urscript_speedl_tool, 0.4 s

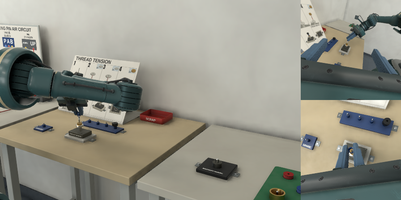R -298 461 1376, 5 78 63, 100 -1 -7, 12. L -602 332 1508, 93 7 -37, -36 -6 -93, 110. Base. Camera 574, 0 29 96, 100 1 0

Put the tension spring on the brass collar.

speedl(in_tool([-0.010, 0.000, 0.013, 0.00, 0.00, 0.00]), a=5) # right
rq_move(255) # right
speedl(in_tool([0.000, 0.000, 0.000, 0.00, 0.00, 0.00]), a=5) # left
rq_move(0) # left
set_base([0.000, 0.000, 0.000])
